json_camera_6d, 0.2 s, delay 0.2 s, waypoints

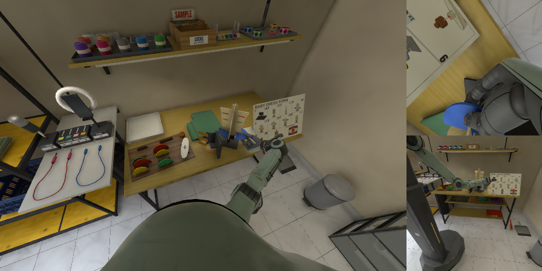R 288 2 939, -56 -61 56, 1 68 74, 0, tips 20 45 148, 32 63 149, 2 62 149, -13 52 67. Base. Head -10 49. Camera 1629, 0 -65 -76
{"arm": {"position": [0.288, 0.002, 0.939], "rotation": [0.827, -0.417, 0.376, 0.006, 0.676, 0.737], "gripper": 0.000, "thumb": [0.020, 0.045, 0.148], "index": [0.032, 0.063, 0.149], "middle": [0.002, 0.062, 0.149], "ring": [-0.013, 0.052, 0.067]}, "base": [0.000, 0.000, 0.000], "head": [-0.173, 0.859]}

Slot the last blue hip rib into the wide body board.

{"arm": {"position": [0.291, 0.003, 0.937], "rotation": [0.826, -0.417, 0.380, 0.004, 0.678, 0.736], "gripper": 0.000, "thumb": [0.022, 0.077, 0.134], "index": [0.027, 0.047, 0.142], "middle": [0.007, 0.047, 0.140], "ring": [-0.013, 0.051, 0.067]}, "base": [0.000, 0.000, 0.001], "head": [-0.173, 0.859]}
